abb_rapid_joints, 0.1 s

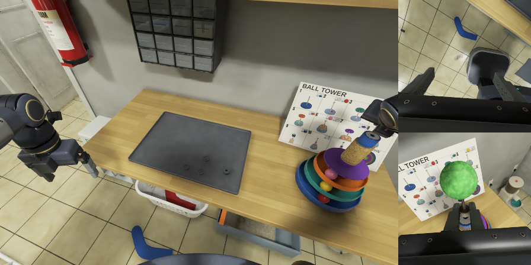R joints -30 -10 -42 101 -67 48 58, 428 -526 346, 50 -58 -64, -76 -65 0, 16. L joints 7 -6 -4 105 -20 77 -2, 327 353 250, 0 0 -100, 9 -100 0, 110. Torso joints 495. Base. Head 0 45. Camera 53 -1 691, 71 0 -71, 0 -100 0
T_ROB_R: MoveAbsJ [-29.7,-9.7,-42.3,100.6,-67.3,48.1,58.0], vmax, fine, tool0;
T_ROB_R: g_MoveTo 16.4;
T_ROB_L: MoveAbsJ [7.4,-6.0,-4.4,105.3,-20.4,77.3,-2.5], vmax, fine, tool0;
T_ROB_L: g_MoveTo 110.0;
Set_torso [494.6];
Set_base [0.0,0.0,0.0];
Set_head [-0.2,44.9];

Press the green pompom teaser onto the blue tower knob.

T_ROB_R: MoveAbsJ [-29.6,-9.8,-42.2,100.7,-67.4,48.0,58.1], vmax, fine, tool0;
T_ROB_R: g_MoveTo 0.0;
Set_base [0.1,0.1,0.0];
Set_head [-0.1,44.9];
